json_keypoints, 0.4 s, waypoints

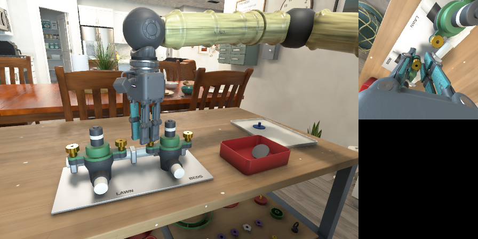R 645 235 918, 0 0 -100, 98 17 0, 23. Camera 221 424 1105, 79 -53 -31, -55 -83 4
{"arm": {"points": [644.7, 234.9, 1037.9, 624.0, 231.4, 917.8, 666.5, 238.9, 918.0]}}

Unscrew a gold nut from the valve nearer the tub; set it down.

{"arm": {"points": [635.8, 227.0, 1037.9, 625.5, 210.8, 917.9, 645.1, 244.0, 918.0]}}
